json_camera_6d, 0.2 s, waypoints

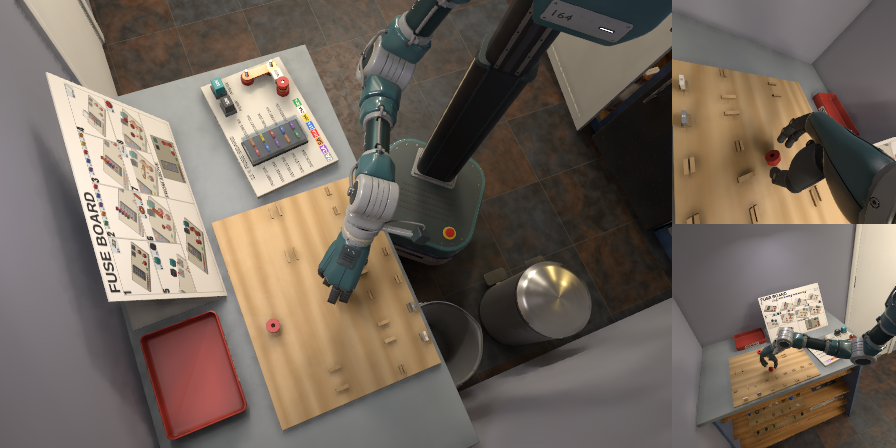R 18 113 1010, -9 32 94, -40 86 -33, 38, tips 15 20 124, 24 73 125, 6 74 125, -10 40 66, -21 39 60. Base. Camera 1045, 8 -31 -95
{"arm": {"position": [0.018, 0.113, 1.010], "rotation": [0.913, 0.406, -0.047, -0.398, 0.857, -0.329], "gripper": 0.038, "thumb": [0.015, 0.020, 0.124], "index": [0.024, 0.073, 0.125], "middle": [0.006, 0.074, 0.125], "ring": [-0.010, 0.040, 0.066], "little": [-0.021, 0.039, 0.060]}, "base": [0.000, 0.000, 0.000]}

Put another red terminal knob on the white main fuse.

{"arm": {"position": [0.017, 0.116, 1.020], "rotation": [0.916, 0.398, -0.045, -0.390, 0.860, -0.328], "gripper": 0.039, "thumb": [0.015, 0.019, 0.124], "index": [0.024, 0.073, 0.125], "middle": [0.006, 0.073, 0.125], "ring": [-0.010, 0.040, 0.065], "little": [-0.021, 0.039, 0.059]}, "base": [0.000, 0.000, 0.000]}
